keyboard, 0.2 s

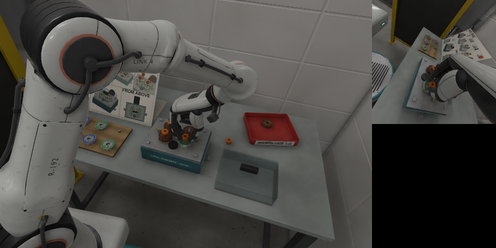R 21 576 555, -1 100 -1, -87 0 49, 18, tips 22 45 177, 34 83 178, 9 85 178, -14 57 88, -30 57 80. Base. Camera 699, 3 68 73, 100 -4 0

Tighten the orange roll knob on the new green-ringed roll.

> a1 s1 e24 x15 thumb 0 3 -1 index 0 -1 0 ring 1 1 -2 little -1 0 -2
